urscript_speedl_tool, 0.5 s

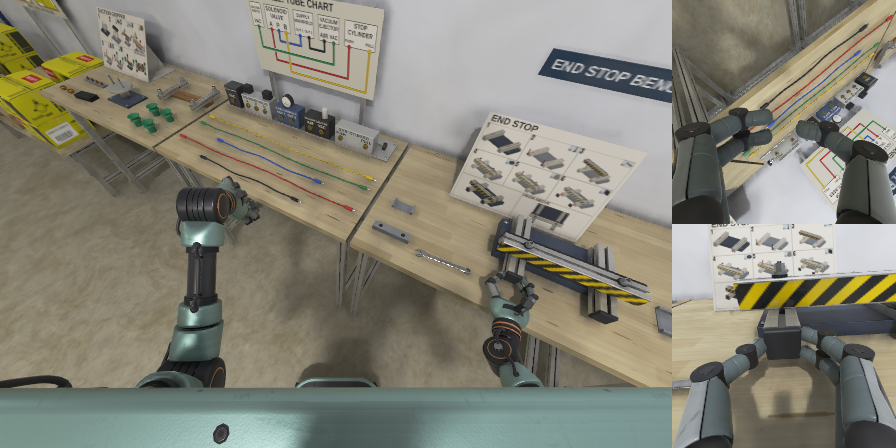R 495 672 292, 50 12 86, 86 0 -50, 33, tips 0 -27 145, 12 24 146, -12 24 146. L -250 534 469, -2 72 70, -50 -61 61, 23, tips 0 21 130, 12 -19 131, -12 -19 130. Base. Head 0 54. Camera 1572, 0 81 58, 100 0 0

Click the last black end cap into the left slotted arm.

speedl(in_tool([-0.003, 0.000, -0.014, 0.00, 0.00, 0.00]), a=5) # right
rq_move(217) # right
set_thumb([0.000, 0.000, 0.000]) # right
set_index([0.000, 0.000, 0.000]) # right
set_middle([0.000, 0.000, 0.000]) # right
speedl(in_tool([-0.001, 0.000, 0.001, 0.00, 0.00, 0.00]), a=5) # left
rq_move(209) # left
set_thumb([0.000, 0.000, 0.000]) # left
set_index([0.000, 0.000, 0.000]) # left
set_middle([0.000, 0.000, 0.000]) # left
set_base([0.001, -0.001, 0.001])
set_head([0.00, 0.00])
